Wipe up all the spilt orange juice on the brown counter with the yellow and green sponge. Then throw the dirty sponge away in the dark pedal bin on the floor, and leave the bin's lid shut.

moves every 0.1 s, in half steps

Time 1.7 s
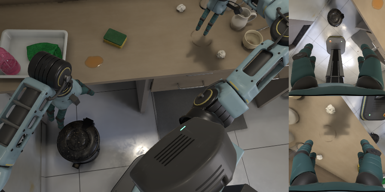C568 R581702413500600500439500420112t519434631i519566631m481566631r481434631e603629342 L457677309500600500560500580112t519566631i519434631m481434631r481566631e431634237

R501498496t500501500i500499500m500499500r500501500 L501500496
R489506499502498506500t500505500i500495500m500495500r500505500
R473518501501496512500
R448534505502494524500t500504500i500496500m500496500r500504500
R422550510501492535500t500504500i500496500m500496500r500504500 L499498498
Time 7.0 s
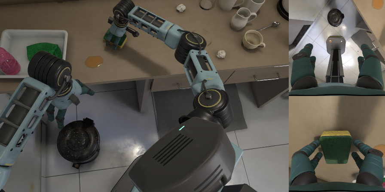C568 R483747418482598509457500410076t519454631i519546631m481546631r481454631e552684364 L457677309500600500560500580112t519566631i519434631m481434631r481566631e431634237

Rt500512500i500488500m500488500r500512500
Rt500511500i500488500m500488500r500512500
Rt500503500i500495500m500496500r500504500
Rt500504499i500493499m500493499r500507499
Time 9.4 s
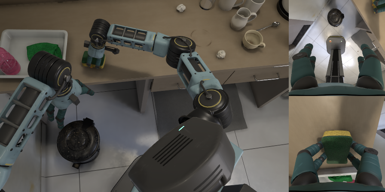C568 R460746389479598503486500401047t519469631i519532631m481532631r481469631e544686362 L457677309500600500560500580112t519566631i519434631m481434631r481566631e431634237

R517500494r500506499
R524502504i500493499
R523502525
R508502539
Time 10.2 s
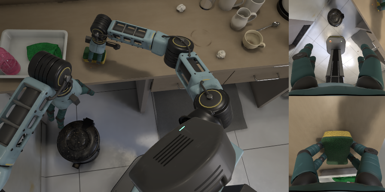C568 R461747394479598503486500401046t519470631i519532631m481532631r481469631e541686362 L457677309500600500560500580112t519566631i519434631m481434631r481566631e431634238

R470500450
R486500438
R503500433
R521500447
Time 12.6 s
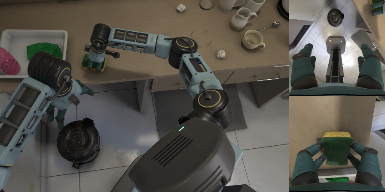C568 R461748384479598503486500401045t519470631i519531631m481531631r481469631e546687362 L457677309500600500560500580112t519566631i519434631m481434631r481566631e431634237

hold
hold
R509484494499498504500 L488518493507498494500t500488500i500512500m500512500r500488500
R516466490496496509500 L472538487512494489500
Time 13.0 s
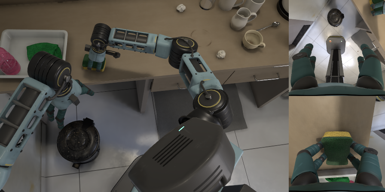C568 R461747385479598503486500401045t519470631i519531631m481531631r481469631e547687362 L457677309500600501560499580111t519563631i519436631m481436631r481564631e430634237

R526446479492492517500 L451568480521490478500t500489500i500511500m500511500r500489500
R532434471489490521500 L435586472528486472500t500491499i500510499m500510499r500490499
R536440464486490526500 L427600465531484469500t500492501i500512502m500512502r500488502
R535452460483490529500 L424606464533482469500t500497500i500503500m500503500r500497500
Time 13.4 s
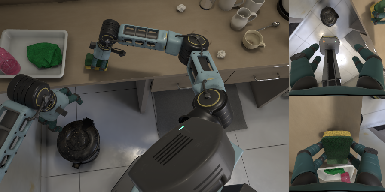C568 R465739381469595498491494401045t519470631i519531631m481531631r481469631e557685364 L448689306513598514554481582082t519549631i519451632m481451632r481549631e422644225

R535466458481490530500 L426608463536482470500t500491500i500512500m500512500r500488500
R534478456479492530500 L430610462536480470500t500481499i500527497m500527497r500472497
R532486455479494530500 L432608460536478472500t500496500i500505500m500505500r500495500
R529492451479494530500 L436608459537478474500t500508499i500490499m500490499r500510499
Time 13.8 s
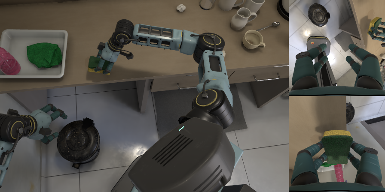C568 R470735374454588487497483401045t519470631i519531631m481531631r481469631e570683364 L437706301527590534540458581051t519535631i519469631m481469631r481531631e418659206

R529498451479494530500 L438606458537476476500t500513500e514568395
R526504450477496529500 L442608459538474478500e520558404
R526510448477498529500 L446606458536470480500e525554415
R521514445477500529500 L448606460535468485500
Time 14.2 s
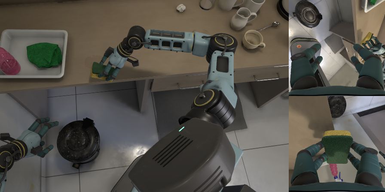C568 R473735366442577476503472404045t519470631i519531631m481531631r481469631e580681362 L428723296532577554523438575079t519548631i519453631m481453631r481547631e420669191

R520518441479500530500 L453606461534466487500
R517524438478502528500 L457606464532462490500
R512530435478506528500 L462604466531460492500
R509534432478508528500 L467602467528456495500
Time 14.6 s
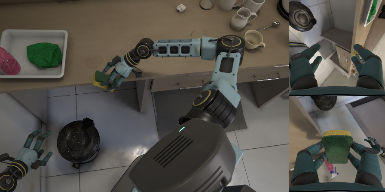C568 R475737358431566469507463407045t519470631i519531631m481531631r481469631e586680360 L421737292527565571507425566080t519548631i519452631m481452631r481548631e425677181

R504540427478512528500 L472598470522454498500
R500544421480514526500 L476596473517452502500
R494548415481520523500 L482592478514450505500
R489550412483522521500 L485588483512450505500
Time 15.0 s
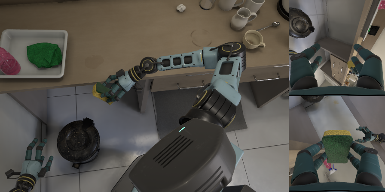C568 R475744345420549467507453412045t519470631i519531631m481531631r481469631e589685356 L416754287506555583489417555080t519548631i519452631m481452631r481548631e430685177

R485550409486526518500 L490586484510450508500
R482548408488528516500 L492582486509450510500
R480548406489530513500 L497580488507450513500
R476544407492530510500 L497576490506452515500
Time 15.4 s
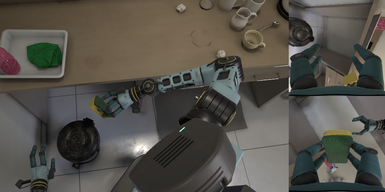C568 R472752331411539476499447415045t519470631i519531631m481531631r481469631e589697349 L413767285481551584480414547080t519548631i519452631m481452631r481548631e435694177

R478540415494528508500 L502564491504456515500
R481532428497522505500 L502554491504464514500
R488524445499516502500 L503538495503472510500
R492516461498512501500 L503526497502480506500
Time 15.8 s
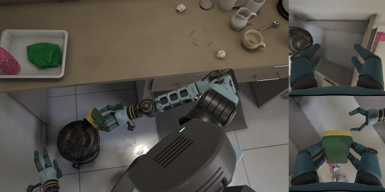C568 R468758319407535487490444418045t519470631i519531631m481531631r481469631e587706342 L412776283460547579477412541080t519548631i519452631m481452631r481548631e439702181

R496508476 L504514499501488504500
hold
L502502499
hold
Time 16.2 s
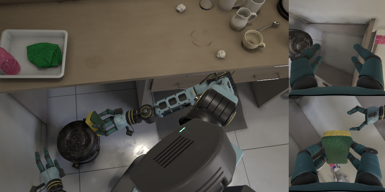C568 R468759317407536490487444418045t519470631i519531631m481531631r481469631e586707341 L413778283456546577476411539080t519548631i519452631m481452631r481548631e440704182

hold
hold
hold
R502500501 L502498499
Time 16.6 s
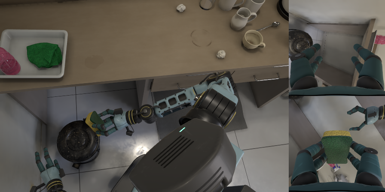C568 R468759317407536490487444418045t519470631i519531631m481531631r481469631e586707341 L412778283456546577476411539080t519548631i519452631m481452631r481548631e440704182

R501502502
hold
hold
hold
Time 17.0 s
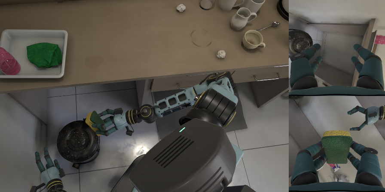C568 R468759317407536490487444418045t519470631i519531631m481531631r481469631e586707341 L413778283456546577476411539080t519548631i519452631m481452631r481548631e440704182

hold
R502502499 L502502499
R502508499e499508502 L502508499e500510500
R502518499e499518504 L502516499e500520500
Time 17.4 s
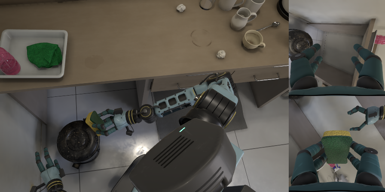C568 R468760317407536490487444418045t519470631i519531631m481531631r481469631e586708341 L413779283456546577476411539080t519548631i519452631m481452631r481548631e440704182

R502526499e499528504 L502526499e499530498
R502536499e499536502 L499534498e500538500
R502544499e500544500 L499544498e500546500
R502552499e499552498 L501552498e501552502
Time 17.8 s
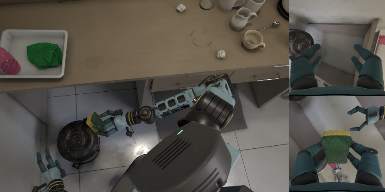C568 R468765317407536490487444418045t519470631i519531631m481531631r481469631e586713341 L412784283456546577476411539080t519548631i519452631m481452631r481548631e440710182

R502560499e502560491 L502562499e501560504
R502566499e501566489 L502566499e503562505
R502566499e502564491 L502566499e503562505
R502562499e501560496 L502560499e501560502
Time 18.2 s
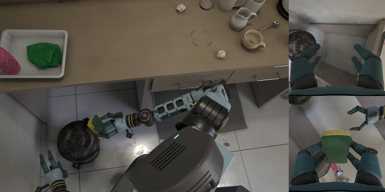C568 R468775317407535490488444418045t519470631i519531631m481531631r481469631e586722340 L412794283456546577476411539080t519548631i519452631m481452631r481548631e441719182

R502556499e500558500 L502556499e500558500
R502558499e500558500 L502558499e500558500
R502554499e499556502 L500554500e500558500
R502556499e498556501 L502556499e500558500
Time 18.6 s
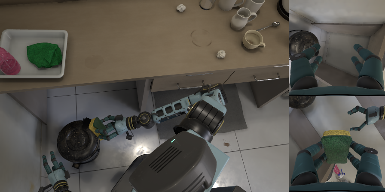C568 R468783317407536490487444418045t519470631i519531631m481531631r481469631e586732339 L413802283456546577476411539080t519548631i519452631m481452631r481548631e441728182

R501554498e499556502 L502554499e500556500
R501556498e500558500 L502556499e500556500
R502556499e499556502 L500554500e498556501
R502558499e500558500 L500558500e500558500
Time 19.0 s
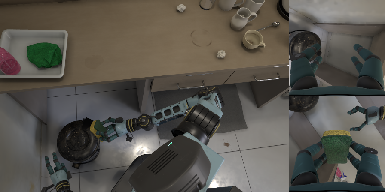C568 R468793317407535490487444418045t519470631i519531631m481531631r481469631e586740339 L413812283456546577476411539080t519548631i519452631m481452631r481548631e441737182

R502556499e500558500 L499556498e500558500
R502556499e500558500 L501556498e500558500
R500558500e499558498 L501558498e500558500
R500558500e500558500 L502558499e501558502
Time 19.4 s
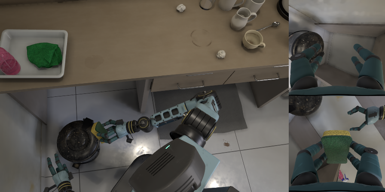C568 R468801317407536490487444418045t519470631i519531631m481531631r481469631e586749339 L413820283456546577476411539080t519548631i519452631m481452631r481548631e441746182

R500556500e498558501 L502556499e501558502
R502554499e499556502 L502554499e500556500
R502554499e499556502 L500554500e500556500
R502554499e499556502 L500554500e500556500
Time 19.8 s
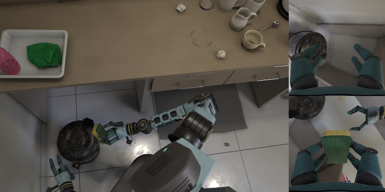C568 R468811317407536490487444418045t519470631i519531631m481531631r481469631e586758339 L413830283456546577476411539080t519548631i519452631m481452631r481548631e441755182

R502558499e500558500 L500556500e501558502
R502556499e500558500 L502556499e500558500
R501558498e499560498 L502558499e500558500
R499556498e499558502 L502556499e500558500
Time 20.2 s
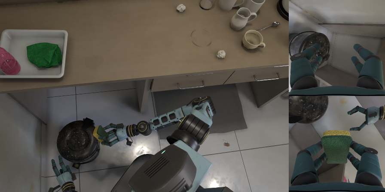C568 R468820317407536490487444418045t519470631i519531631m481531631r481469631e586767339 L413839283456546577476411539080t519548631i519452631m481452631r481548631e441764182

R500556500e498558501 L500556500e500558500
R500558500e500558500 L500556500e500558500
R502558499e500558500 L499558498e500558500
R502558499e500558500 L501556498e500558500
